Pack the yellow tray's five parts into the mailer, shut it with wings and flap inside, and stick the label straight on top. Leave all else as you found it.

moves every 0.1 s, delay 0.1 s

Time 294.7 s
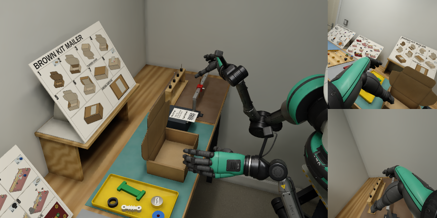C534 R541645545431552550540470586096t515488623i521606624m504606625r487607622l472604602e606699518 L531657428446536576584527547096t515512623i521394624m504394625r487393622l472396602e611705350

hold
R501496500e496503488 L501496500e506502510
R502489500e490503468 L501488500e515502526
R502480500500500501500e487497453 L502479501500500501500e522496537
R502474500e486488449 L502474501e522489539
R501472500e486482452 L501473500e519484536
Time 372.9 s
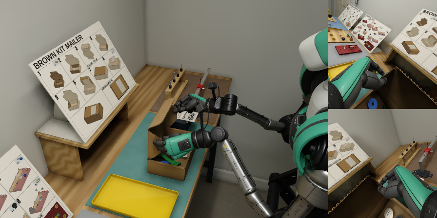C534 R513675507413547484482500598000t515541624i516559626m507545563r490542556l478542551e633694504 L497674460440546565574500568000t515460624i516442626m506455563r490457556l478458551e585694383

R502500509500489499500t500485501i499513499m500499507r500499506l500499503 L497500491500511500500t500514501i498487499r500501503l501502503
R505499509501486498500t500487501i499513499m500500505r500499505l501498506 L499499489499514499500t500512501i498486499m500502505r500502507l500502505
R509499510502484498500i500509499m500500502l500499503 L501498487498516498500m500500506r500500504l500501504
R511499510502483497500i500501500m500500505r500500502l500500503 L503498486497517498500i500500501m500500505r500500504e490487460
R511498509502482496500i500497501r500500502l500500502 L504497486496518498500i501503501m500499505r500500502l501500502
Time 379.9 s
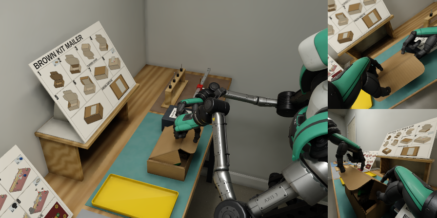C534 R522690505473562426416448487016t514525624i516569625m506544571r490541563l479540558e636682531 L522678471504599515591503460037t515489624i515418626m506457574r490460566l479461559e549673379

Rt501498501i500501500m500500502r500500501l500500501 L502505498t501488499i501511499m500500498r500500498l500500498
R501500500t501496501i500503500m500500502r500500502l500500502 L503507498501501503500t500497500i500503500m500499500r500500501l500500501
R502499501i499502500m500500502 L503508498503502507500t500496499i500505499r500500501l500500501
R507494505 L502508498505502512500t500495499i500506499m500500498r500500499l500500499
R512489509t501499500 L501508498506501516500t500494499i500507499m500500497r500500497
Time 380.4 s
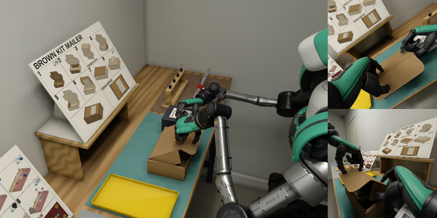C534 R522690505473562426416448487020t514522625i515571625m506543574r490541566l479539559e636682531 L523681470499599516591507458027t516482624i516424625m506456574r490460566l479461560e551674376

R516488512502502500500 L501508498507501518500t500494500i500506500m500500497r500500497l501500497
R517488514504504500500t500501500 L502508499507501518500t499495500i500505500m500500497r500500497
R514490512506508499500e525489514 L501507499507501518500t499494499i500505499m500500497r500500497l501499498
R510493510509512499500 L500508499507501518500t500493499i500506499m500500497r500499498l500499498
R508496508511514499500 L499508499508502518500m500500497r500499498l500499498e514501478
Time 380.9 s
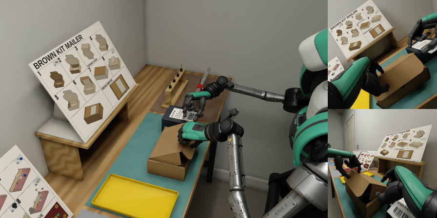C534 R530685511469566431415449490020t515522625i515571626m506543574r490541566l479539560e645678536 L523683470472592528583538459020t516478624i516431625m507456569r490460562l479460556e557677365

R507497507511514500500 L499509499508503518500t500496500i500502500r500499498l500499498e514500479
R506497506511515500500 L500510498508503518500t500498500i500499500l500500499e515501481
R506497505512515500500 L500512498507503516500m500500501r500499500
R506496505512515500500 L500513499506503513500i500499500m500500502r500500502l500500501
R506497505512514500500 L501513499504503510500t499498500i500501500m500500508r500501507l500502506
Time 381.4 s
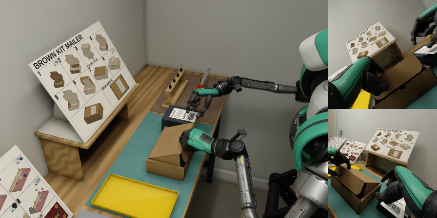C534 R533683515455578456413451502020t515522625i515571626m506543574r490541566l479539560e658670542 L522687470448575542566566463018t516477624i515432625m507456567r490459559l478459554e564678355

R505498506511515500500 L501511499501502504500t500493499i501506499m500500505r500501505l501501504
R505499506511515500500t500502500i500498500 L501509499497502497500m500500502r500500502
R506501507511515502500t500505499i501495499m500500499 L499508501494501491500m500500499r500500498l500500499
R507504506511515505500t500501500i500498500m499500500 L499508501491500487500t499498500m500500498l500500499
R508507505511515508500 L499510501490499484500
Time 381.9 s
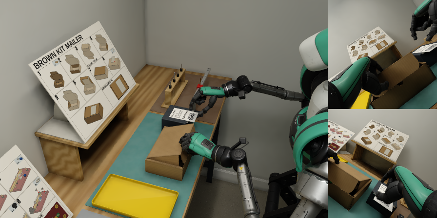C534 R536683519447583485415448514017t515525624i515569625m506543574r490541566l479539560e663678533 L523689470447573544562568461018t516473624i515425625m507456572r490459564l479461558e566678353

R509509505511514509500m500500501 L499512501489499482500
R509511505511513509500 L501515500488499481500t500498500i501512499l500500499
R508511505510513509500 L503518500488499480500m500500499r500499499e486497514
R508510504510514509500 L504520500488499479500r500499498l500499499e487497515
R508510504510514509500 L504523499488499479500r500500499e489498515
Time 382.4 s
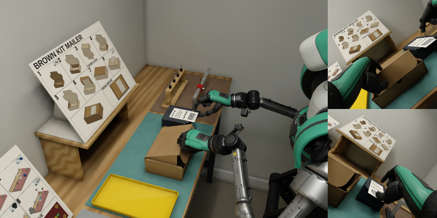C534 R541686522434574514429433522017t515524625i515569626m506543574r490541566l479539560e670689506 L524690470467589531577545454020t516471624i513416625m507456570r490459563l479461556e559676359

R507510503510512509500 L503528499489499481500
R505510504509511508500e497498437 L502532499490500483500
R502508503506508505500e495497456 L501534499491500486500r499500501
R495502502499499499500e501500506 L496502502500500499500m500500501
R493499502e503502523 L496502502500500500500t500503500i504526500r500500501l500501501
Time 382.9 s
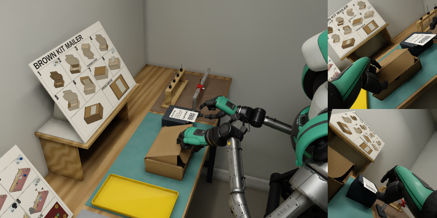C534 R545689524429560538445420523017t515524625i515569626m506543574r490541566l479539560e671690474 L526689469481595524583529452023t516470624i512408624m507456570r490459562l478460556e555674363

Lt500508500i503517500m500500503r500500502l500500502
Lt499513501i501502500m500500504l500500502
Lt500511501i502502500r500500502
L503506500i502504500r500500502l500500501
L500504501t500503500i502508500
